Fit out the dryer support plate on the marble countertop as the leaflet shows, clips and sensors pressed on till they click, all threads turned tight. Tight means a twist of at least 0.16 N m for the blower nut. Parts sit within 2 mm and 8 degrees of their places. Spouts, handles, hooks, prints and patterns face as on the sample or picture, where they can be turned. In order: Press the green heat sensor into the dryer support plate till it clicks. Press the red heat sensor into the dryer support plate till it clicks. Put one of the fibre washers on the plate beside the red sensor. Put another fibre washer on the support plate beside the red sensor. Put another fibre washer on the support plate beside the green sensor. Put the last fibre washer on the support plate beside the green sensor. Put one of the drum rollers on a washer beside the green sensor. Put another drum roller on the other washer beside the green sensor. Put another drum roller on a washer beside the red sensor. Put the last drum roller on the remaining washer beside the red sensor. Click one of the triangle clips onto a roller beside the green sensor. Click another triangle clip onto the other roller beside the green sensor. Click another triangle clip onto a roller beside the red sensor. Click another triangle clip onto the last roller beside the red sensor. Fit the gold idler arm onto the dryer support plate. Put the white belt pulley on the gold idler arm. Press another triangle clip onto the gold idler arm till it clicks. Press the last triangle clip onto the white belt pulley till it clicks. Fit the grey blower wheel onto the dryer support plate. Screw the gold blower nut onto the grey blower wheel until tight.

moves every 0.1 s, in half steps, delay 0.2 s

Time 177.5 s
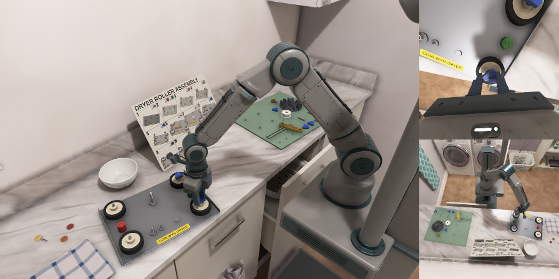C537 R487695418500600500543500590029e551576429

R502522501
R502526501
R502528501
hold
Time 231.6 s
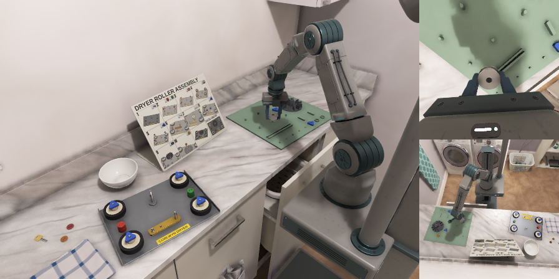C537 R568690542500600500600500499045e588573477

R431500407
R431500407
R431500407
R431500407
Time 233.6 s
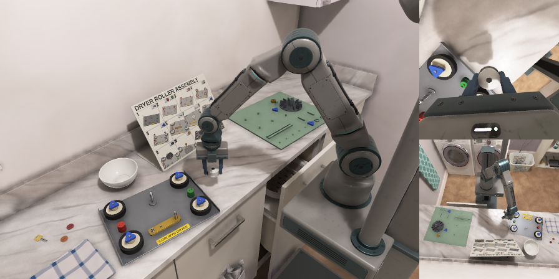C537 R497689446501600499600499499045e559570433

R430498408
R430500408
R429500406
R433502410
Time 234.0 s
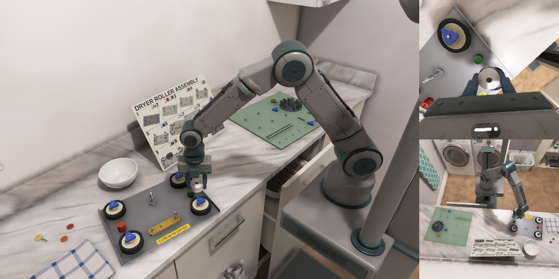C537 R484689429500600500600500499045e551575424

R447510429
R466518454
R483520479
R494514493
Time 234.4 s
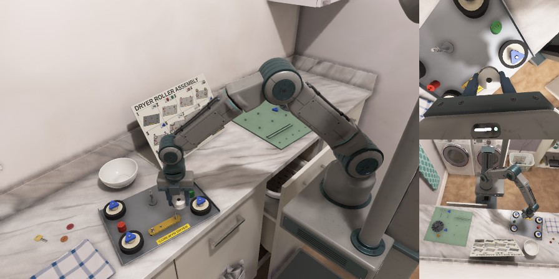C537 R469690409500600500600500499045e543583415

R498508499
hold
hold
hold
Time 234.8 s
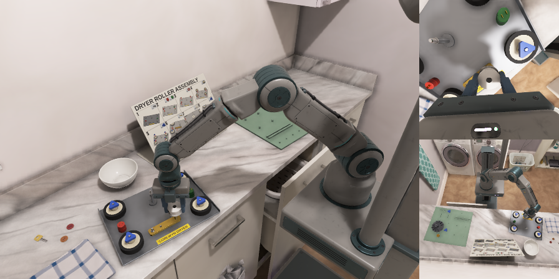C537 R467693406500600500600500499045e541586414

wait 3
R500500500
R499504502
R499512502
R500518500
R500520500
R500518500
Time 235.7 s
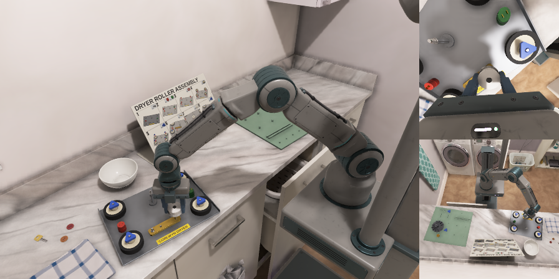C537 R467694406500600500600500499045e540586414

R500512500
hold
hold
R502498501
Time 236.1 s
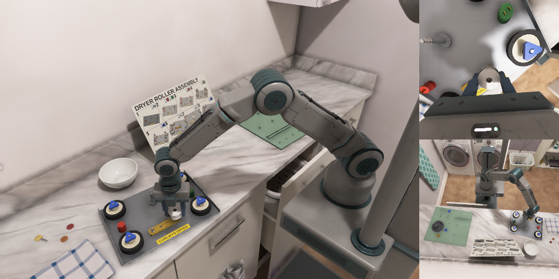C537 R467698406500600500600500499045e539588414

R502500501
R500512500
R500526500
R500526500
R500518500500498500511
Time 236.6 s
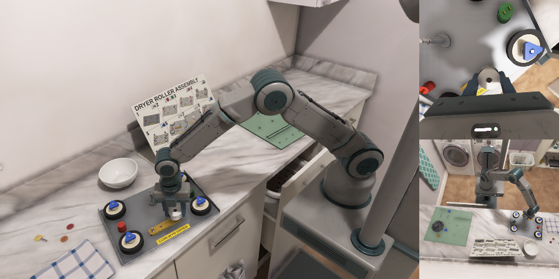C537 R467698406500600500600500499045e538588414

hold
R502502501500500500500
hold
hold
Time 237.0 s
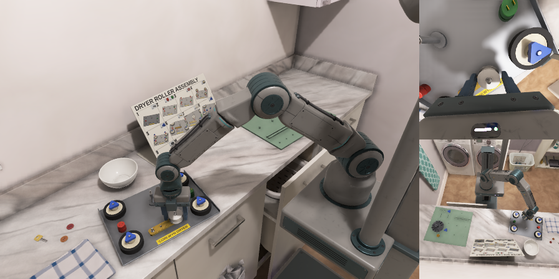C537 R467703406500600500600500500056e537590413

R500500500
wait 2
R500478500
R503454503
R513432519500498500500
R527430541500494500497
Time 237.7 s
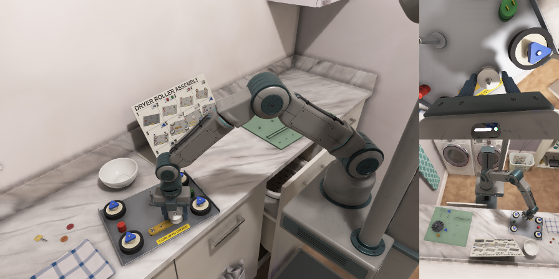C537 R467702406500600500600500499056e537590413

R543450570500490500500
R556478589501486498500
R563498597501486498500
R563502597500486500500
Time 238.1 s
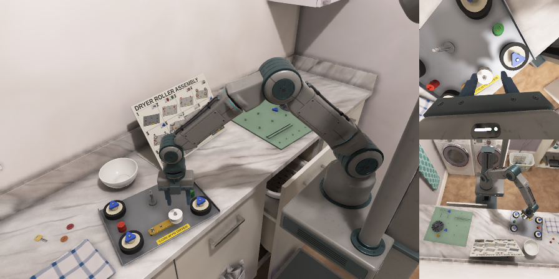C537 R471689414499600500600501503053e545581418

R563500597500486500500
R562500599500484500496
R561500598501484498500
R561500596501486498500
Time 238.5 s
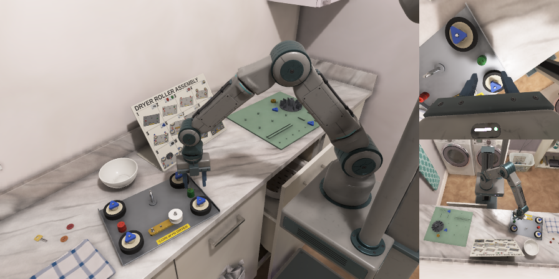C537 R484689434499600500599501513053e553574428

R561500596501486498500
R561500596500486500497
R561500596500486500500
R561500596500486500500e536492552
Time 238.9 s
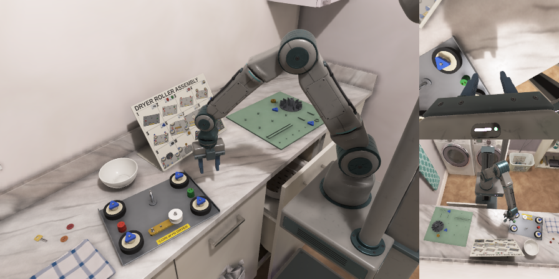C537 R495689451500600500597500523049e560570437

R563500597501484498500
R562500599501486498500
R561500598500486500500
R561500596500486500496
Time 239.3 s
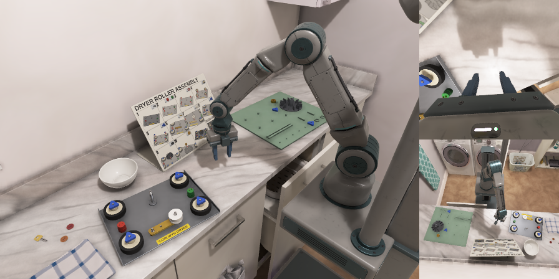C537 R509689473500600500594500534046e567568447

R563500597500484500500
R561500596501486498500
R561500596501486498500
R560500596500486500500
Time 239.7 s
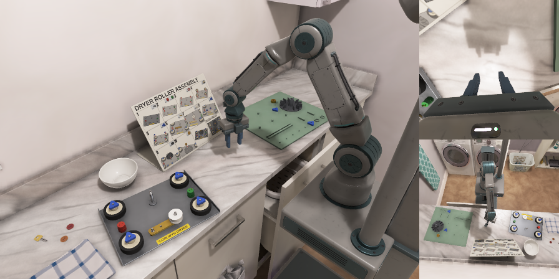C537 R522689493499600500590500544042e573568456

R561500598500486500500
R561500598500486500500
R561500596500484500500
R561500596500484500500
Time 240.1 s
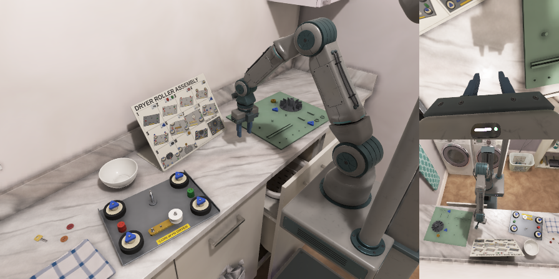C537 R534689513500600500585500553042e579570466

R561500596501486498500
R561500598501486498500
R561500598500486500500
R562500599500486500500
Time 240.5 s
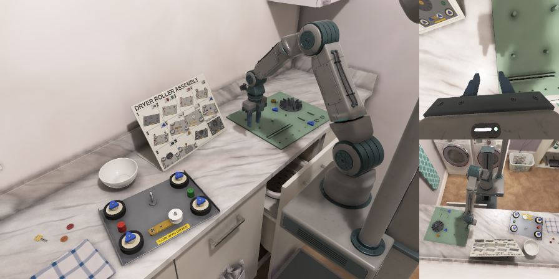C537 R547689533500600500579500561042e585574476

R561500596500486500500
R560500596500484500500
R560500596500484500500
R561500598502486501500
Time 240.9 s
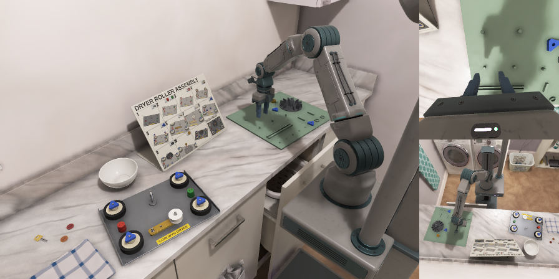C537 R558689551500600499573500568042e590581487

R561500598503486499500
R561500598501486498500
R560508596500484500500
R556516589500486500500
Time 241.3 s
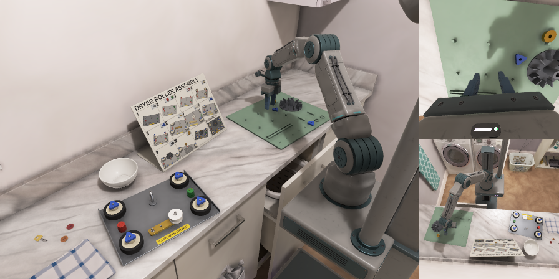C537 R570689571499600500565501576042e597591498

R541530565502490501500
R521538536
R506534511
R501520503
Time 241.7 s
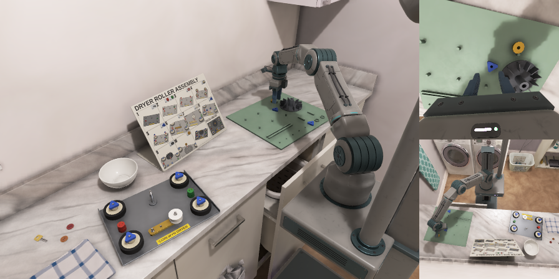C537 R583692591500600499557501582042e601608508

R500508500
hold
hold
hold
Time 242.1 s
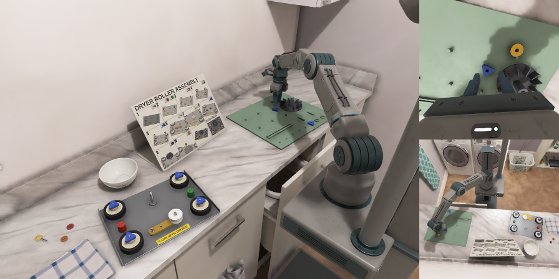C537 R584697592500600500556500583042e602611510

hold
hold
hold
R498500499
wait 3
R498514499
R498530499
R499538497
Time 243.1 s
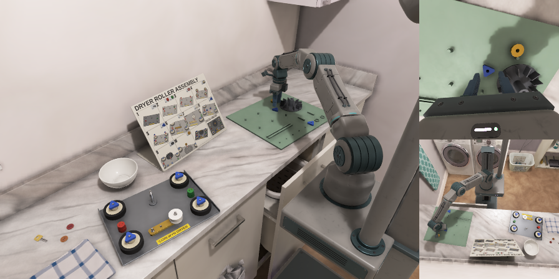C537 R584697592500600500557500583042e601611510

R500532500500502500500
R500520500
R500512500
R500506500
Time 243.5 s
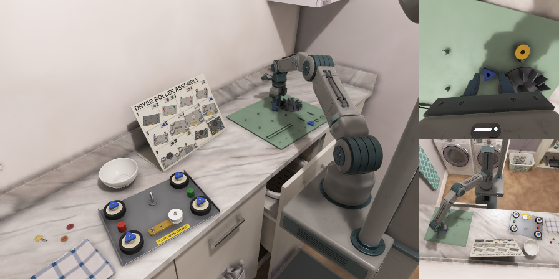C537 R584704592500600500557500582042e601614511

hold
hold
R500500500500500500460
R500500500500500500460
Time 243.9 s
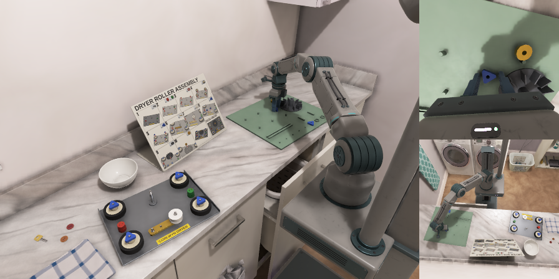C537 R583705592500600500557500582042e601615511

R500500500500500500469
hold
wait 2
R500478500
R497452497
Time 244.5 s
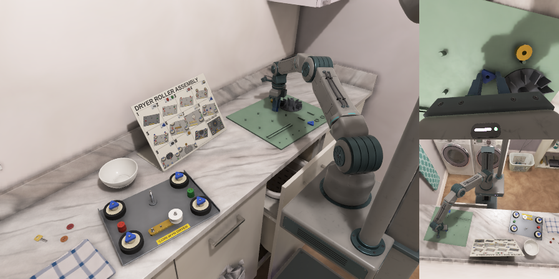C537 R583705592500600500557500582029e601615511

R489426482500502500500
R474422460500504500500
R456444433500508500500
R442476412498512499500
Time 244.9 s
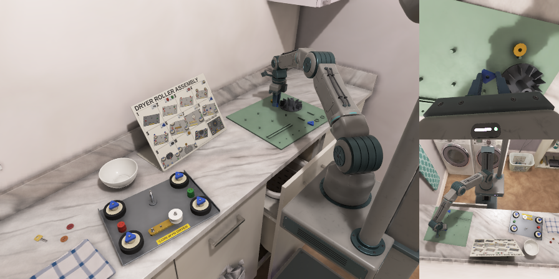C537 R582695590500600500558500581029e601609509

R435498402498514499500e476428447
R433500401500512500500
R434500399500512500500
R434500399500512500500
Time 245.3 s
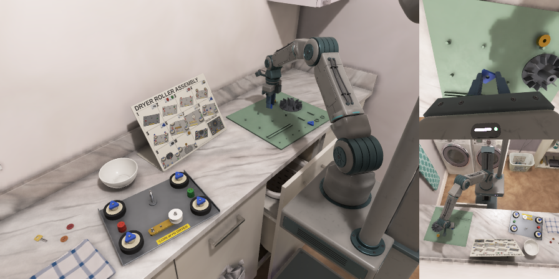C537 R570690572500600500564500577029e597593499

R433500401500512500500
R435498402500512500500
R435498402497514501500
R433500401497514501500
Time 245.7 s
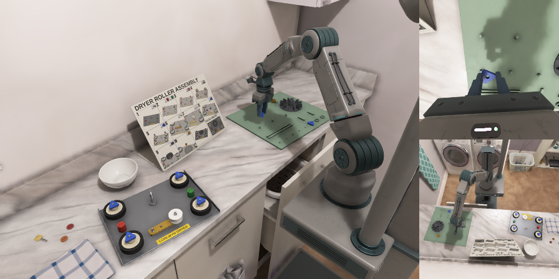C537 R556690552500600501571499571029e590582488

R432500403500512500500
R433500401500512500500
R433498401500512500500
R435500402499512502500
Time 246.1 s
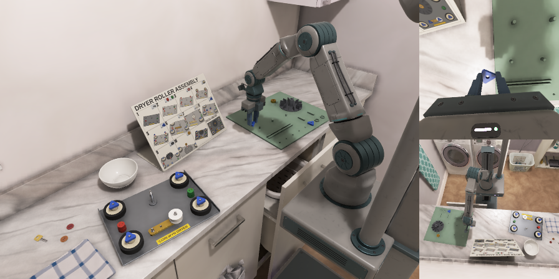C537 R543690532500600500577500564029e583575477

R435500402500512500500
R432500403500514500500
R432500403500512500500
R433500401499512502500
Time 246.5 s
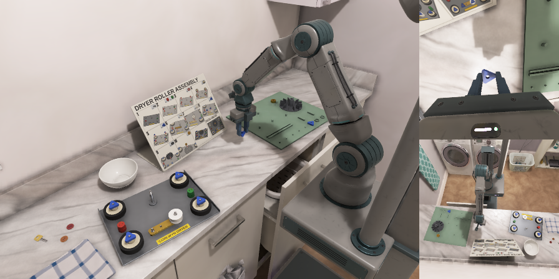C537 R529690512500600501582500557029e577571467

R435498402499512502500
R433500401500514500500
R432500403500512500500
R432500403500512500500
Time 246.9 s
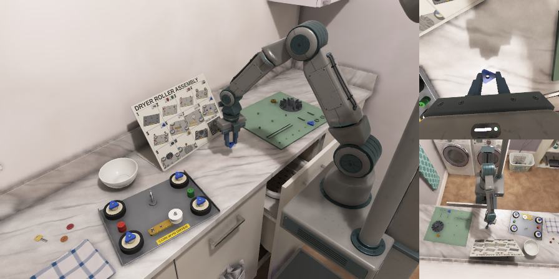C537 R516690491500600500587500549029e570570457

R434500404497512501500
R435500402499512502500
R432500403500512500500
R433498401500514500500
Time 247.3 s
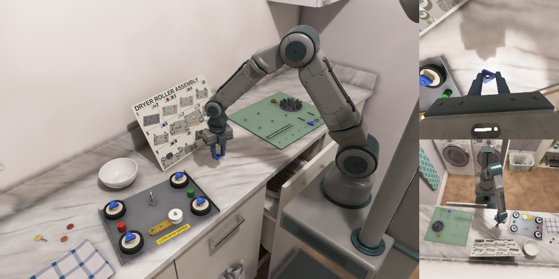C537 R502690471500600500591500541029e563571448

R433500401500514500500
R432500403499512502500
R432498403499512502500
R432500403499512502500
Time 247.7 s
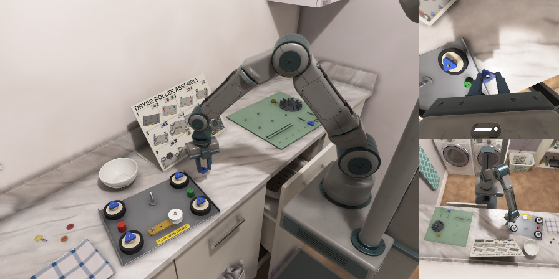C537 R488690451500600500595500532029e555573438

R435500402500512500500
R433500401500512500500
R433500401500512500500
R432500403499512502500
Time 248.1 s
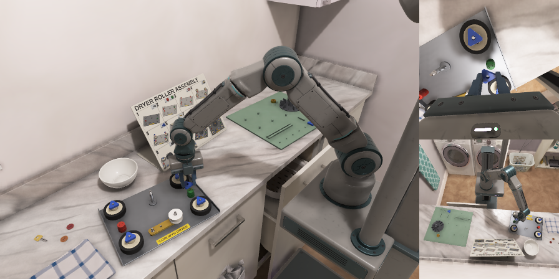C537 R476690433500600500597500525029e547578428

R432500403499514502500e461546456
R432500403499514502500e461552456
R434504404500514500500
R439512408500512500500
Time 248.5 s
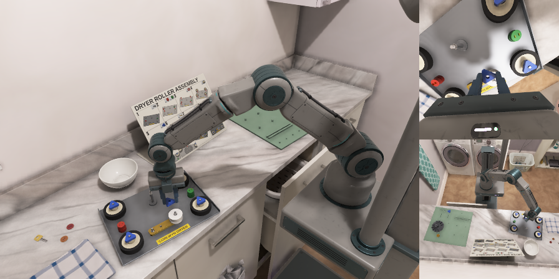C537 R461690411500600500599500515029e539587418

R456530433
R475542464499504502500
R490536489
R496522498
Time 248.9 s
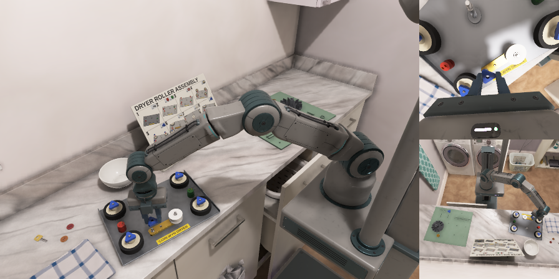C537 R450694394501600500600499508029e531600409

R500510500
R502504501
hold
hold
